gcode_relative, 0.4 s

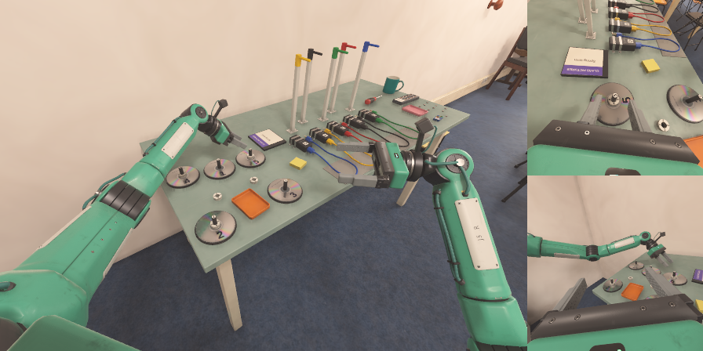R 600 -26 264, -9 99 -7, 100 9 2, 110. L 860 337 94, 50 -56 -66, -75 -67 0, 49. Camera 138 25 585, 73 22 -65, 29 -96 0

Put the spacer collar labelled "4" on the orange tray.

T2 G91 G1 X3.1 Y-2.8 Z-4.9 A-0.2 B0.2 C0.0 S48.9
